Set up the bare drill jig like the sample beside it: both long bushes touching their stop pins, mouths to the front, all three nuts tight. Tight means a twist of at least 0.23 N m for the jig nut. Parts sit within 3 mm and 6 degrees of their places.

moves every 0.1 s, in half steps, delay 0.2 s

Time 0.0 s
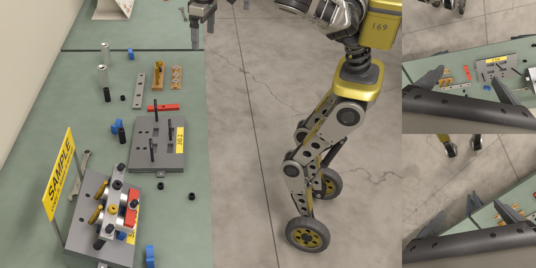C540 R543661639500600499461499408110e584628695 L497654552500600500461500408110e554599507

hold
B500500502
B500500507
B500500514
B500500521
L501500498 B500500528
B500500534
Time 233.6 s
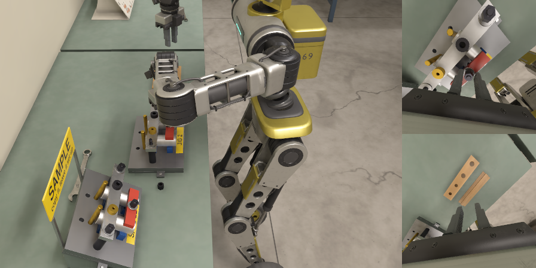C540 R467689610500600500560500580028e515636663 L471705511500600500580500560025e482636441

L500500500500386500500
L500500500500386500500
L500500500500386500500
L500500500500386500500e500502500
L500500500500386500500
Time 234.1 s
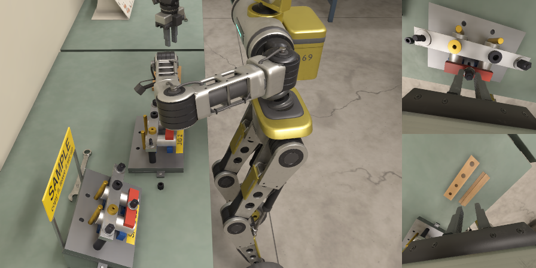C540 R467688610499600500560500580028e515637663 L471705511500600500485500599025e483638441

L500500500500386500500
L500500500500386500500
L500500500500386500500
L500500500500386500500e500504500
L500500500500388500500
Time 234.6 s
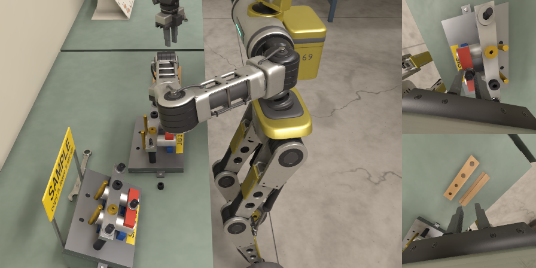C540 R467689610500600500560500580028e515637663 L471705511500600500405500532025e483640440

L500500500500388500500
L500500500500386500500
L500500500500386500500e501506498
L500500500500386500500
L500500500500386500500
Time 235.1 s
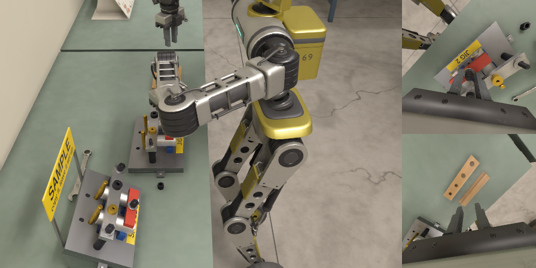C540 R467689610500600500560500580028e515637663 L471705511500600500427500431025e483643440

L500502500500386500500
L500502500500386500500e501506498
L500500500502386501500
L500498500502386501500
L500500500500394500475
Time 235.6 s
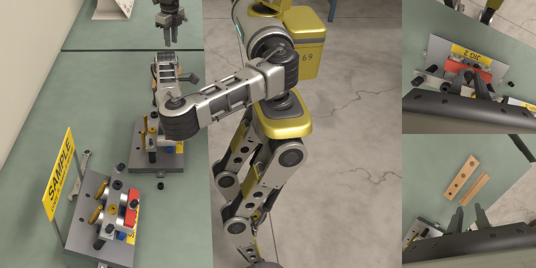C540 R467689610500600500560500580028e515637663 L471705511500600500528500404025e484645440

L500500500500434500500
hold
L500500500500498500500
hold
hold
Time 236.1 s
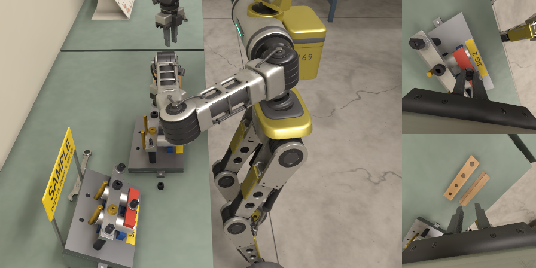C540 R467689610500600500560500580028e515637663 L471705511500600500579500438016e484648440

L500500500500548500500
L500500500500598500500e497486501
L500500500500612500500
L500500500500614500500
L500500500500614500500
L500500500500614500500e498484499
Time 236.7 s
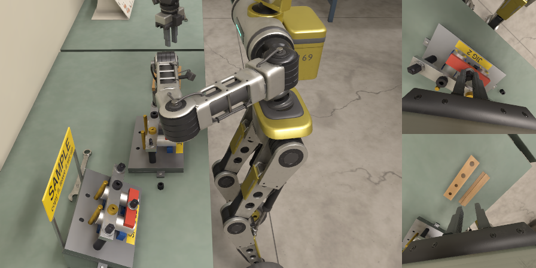C540 R467689610500600500560500580028e515637663 L471705511500600500532500405016e484646440

L500500500500614500500
L500500500500614500500
L500500500500614500500
L500500500500614500500e497486505
L500500500500614500500
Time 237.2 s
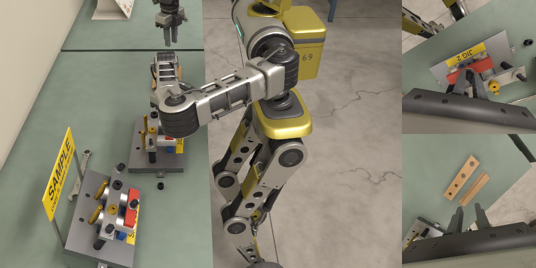C540 R467689610500600500560500580028e515637663 L471705511500600500430500428016e484643440

L500500500500614500500
L500500500500614500500
L500500500500614500500
L500500500500614500500e497488505
L502500501500614500500
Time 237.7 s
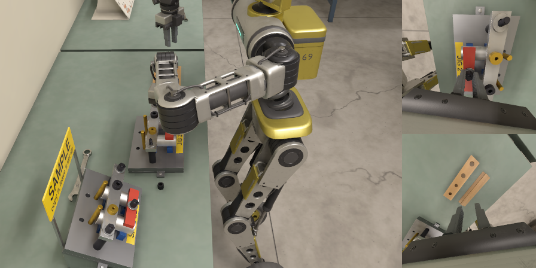C540 R467689610500600500560500580028e515637663 L471705511500600500404500529016e483640440

L502500501500614500500
L502500501500614500500
L500500500500614500500e498490503
L500500500500614500500
L500500500500614500500
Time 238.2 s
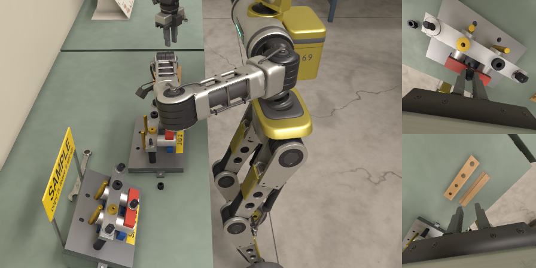C540 R467689610500600500560500580028e515637663 L471706511500600500482500598016e483638441

L500500500500614500500e497492501
L502500501500614500500
L500500500500606500500
L500500500500566500500
hold
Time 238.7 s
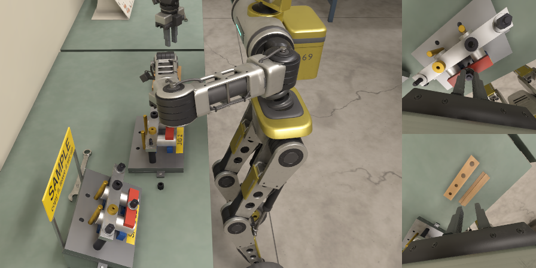C540 R467689610500600500560500580028e515637663 L471706511500600500579500562016e482636441

hold
hold
L500500500500500500515
L500500500500500500509
hold
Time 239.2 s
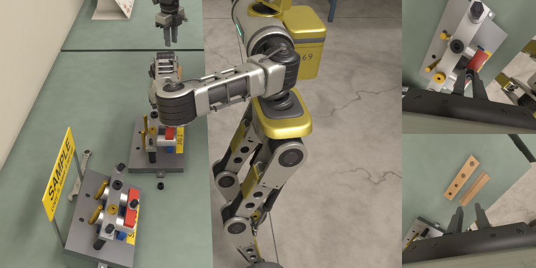C540 R467689610500600500560500580028e515637663 L471706511500600500593500536016e482636441

hold
L500500500500474500500e500496500
L500500500500428500500
L500500500500396500500
L500500500500388500500
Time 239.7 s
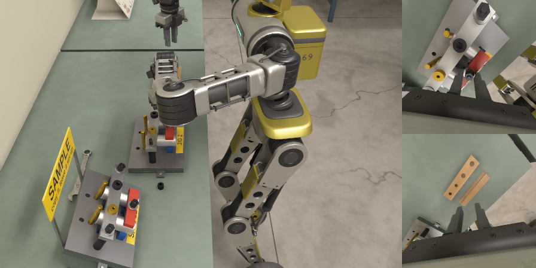C540 R467689610500600500560500580028e515637663 L471706511500600500586500551025e482636441

L500500500500386500500e500502500
L500500500500386500500
L500500500500386500500
L500502500500386500500
L500500500499386502500e500506500
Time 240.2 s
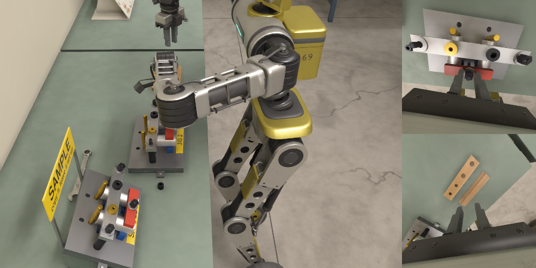C540 R467689610500600500560500580028e515637663 L471706511500600500496500600025e483637441

L500500500500386500500
L502500501500386500500
L500500500500386500500e500504500
L500500500500388500500
L500500500500386500500
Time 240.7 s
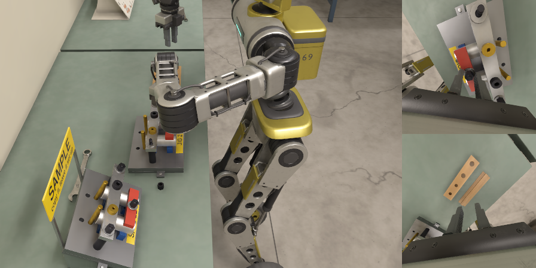C540 R467689610500600500560500580028e515637663 L471706511500600500409500543025e483640440

L500500500500386500500
L500500500500386500500e501506498
L500500500500386500500
L500500500500386500500
L500500500500386500500
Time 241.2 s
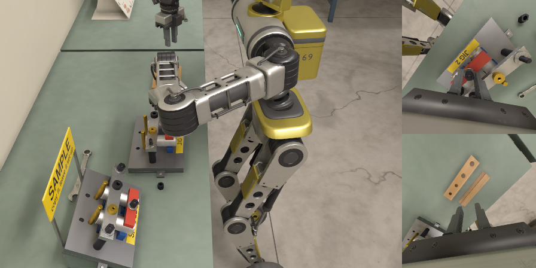C540 R467689610500600500560500580028e515637663 L471706511500600500420500439025e483642440

L500500500500386500500e501506498
L500502500500386500500
L500500500500386500500
L500500500500388500500
L500500500500388500500e503510495
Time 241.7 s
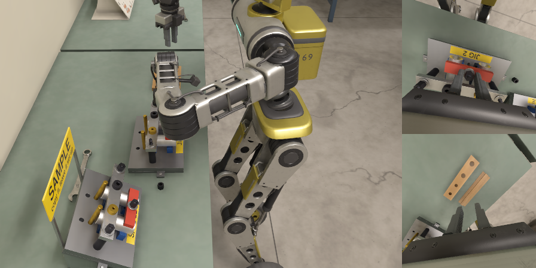C540 R467689610500600500560500580028e515637663 L471706511500600499517499401025e484645440

L500500500502412501475
L500500500500458500500
L500500500500490500500
hold
hold
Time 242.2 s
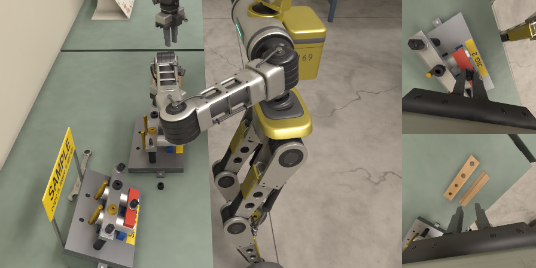C540 R467689610500600500560500580028e515637663 L471706511500600500578500438016e484648440

hold
L500500500500548500500
L500500500500594500500
L500500500500610500500e497484501
L500500500500612500500
L500500500500612500500
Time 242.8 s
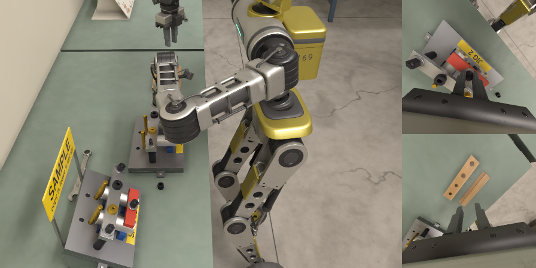C540 R467689610500600500560500580028e515637663 L471706511500600500542500409016e484647440

L500500500500610500500
L500500500500610500500e498486499
L500500500500612500500
L500500500500612500500
L500500500500610500500
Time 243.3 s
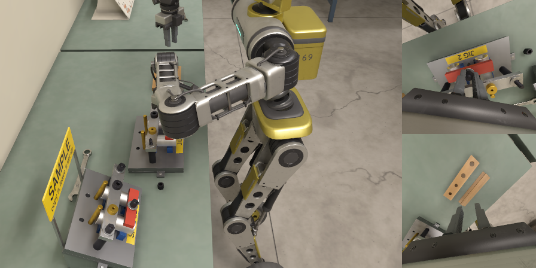C540 R467689610500600500560500580028e515637663 L471706511500600500441500419016e483643440

L500500500500610500500e497486505
L500500500500612500500
L502500501500612500500
L502500501500612500500
L502500501500612500500
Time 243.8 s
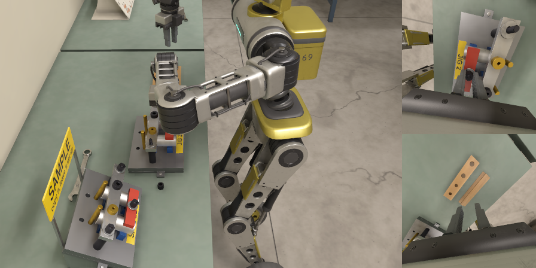C540 R467689610500600500560500580028e515637663 L471706511500600500401500512016e483640440

L502500501500610500500e497486505
L502500501500610500500
L502500501500612500500
L502500501500614500500
L502500501500612500500
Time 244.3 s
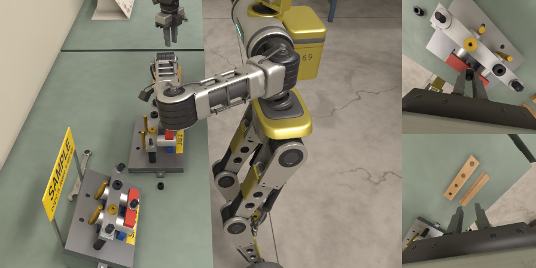C540 R467689610500600500560500580028e515637663 L471706511500600500462500593016e483638441

L502500501500612500500e497488501
L502500501500610500500
L502500501500596500500
L502500501500576500500
L500500500500544500500
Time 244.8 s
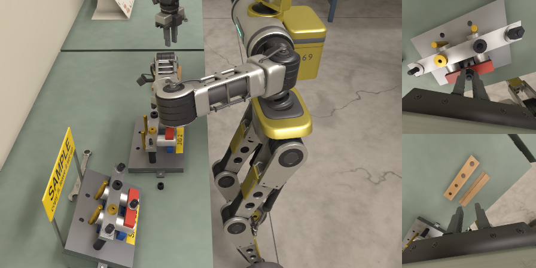C540 R467689610500600500560500580028e515637663 L471706511500600500560500580016e482636441

hold
hold
L500500500500502500515
L500500500500502500510
hold
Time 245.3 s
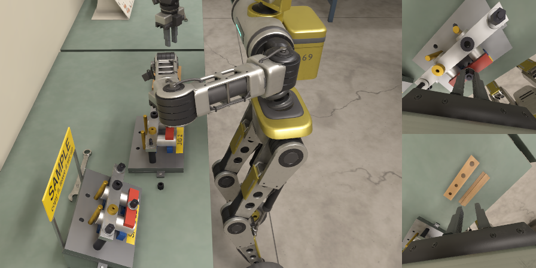C540 R467689610500600500560500580028e515637663 L471706511500600500579500562018e482636441

hold
L500500500
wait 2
L501470498500498500500
L506444494500490500511
L522460476500462500500e520474470
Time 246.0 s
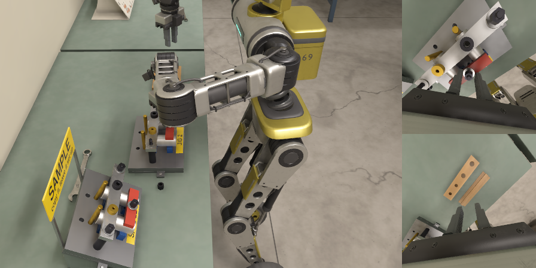C540 R467689610500600500560500580028e515637663 L471705511500600500579500561028e482636441

L536492456500432500500e533490452
L543510447500418500500e541502447
L542514446500416500500
L535514446500416500500
L527516444499416497500
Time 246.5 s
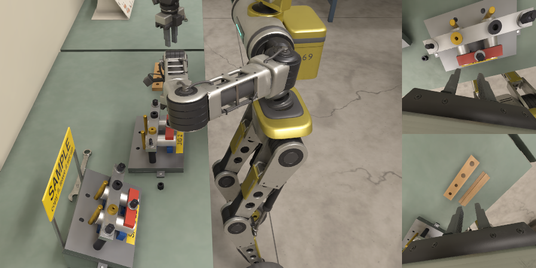C540 R467689610500600500560500580028e515637663 L479700501500600500538500593039e489632432

L513518443499416497500
L498518441500416500500
L485518440500416500500e554506465
L472518437498416499500e547502472
L459516436498416499500e537502478
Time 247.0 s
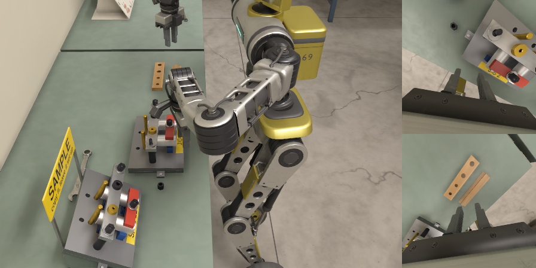C540 R467689610500600500560500580028e515637663 L483704485500600501458499591039e504636419

L452518436500416500500
L450532435499418502500
L451544438499424502500
L465552458500448500500
L481552477500472500500
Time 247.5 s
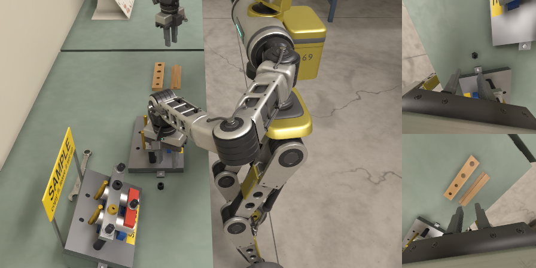C540 R467689610500600500560500580028e515637663 L471711467500600500406500533039e514638413

L493534491
L498510499499498502500
hold
hold
L500500500
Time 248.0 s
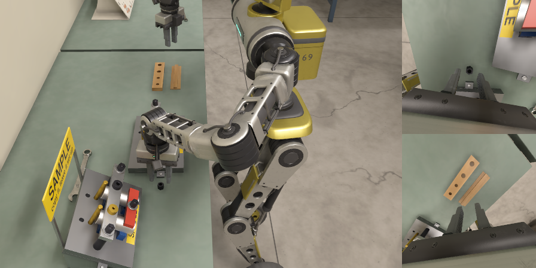C540 R467689610500600500560500580028e515637663 L467720463500600500401500514039e514642413

hold
L500510500
L499526502
L498536503
L499534502
L500524500
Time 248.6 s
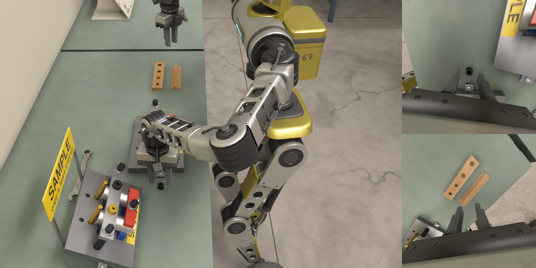C540 R467689610500600500560500580028e515637663 L467724463500600500401500514039e513643414

hold
hold
L500500500500500500461
hold
hold
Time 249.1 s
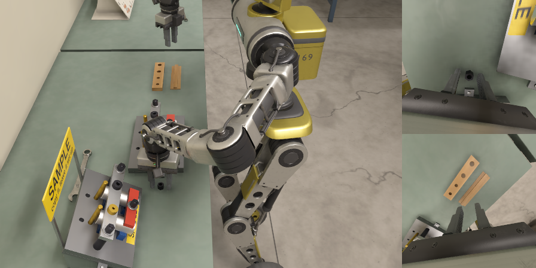C540 R467689610500600500560500580028e515637663 L466728463500600500401500514039e512645415

hold
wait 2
L500466500e501480498
L499430502500498500500
L496408502500492500500
L493402503499480497500
